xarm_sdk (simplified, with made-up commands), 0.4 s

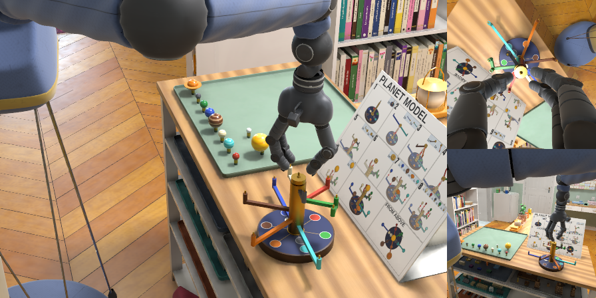R 658 -427 202, -4 2 -100, -78 62 4, 32, tips 0 -28 177, 15 26 178, -15 27 178. Base. Camera 274 -1669 1047, 15 83 -53, 98 -18 -1
arm.set_servo_cartesian([657.8, -426.7, 201.7, 177.5, -0.2, -128.2])
arm.set_gripper_position(177)
arm.move_thumb(0.0, -27.8, 176.7)
arm.move_index(15.2, 26.2, 177.7)
arm.move_middle(-15.2, 26.5, 178.3)
base.move(0.0, 0.0, 0.0)

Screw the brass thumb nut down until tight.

arm.set_servo_cartesian([657.5, -427.2, 184.6, 177.5, -0.2, -127.7])
arm.set_gripper_position(167)
arm.move_thumb(0.0, -27.1, 176.0)
arm.move_index(15.2, 25.2, 178.7)
arm.move_middle(-15.2, 25.5, 178.3)
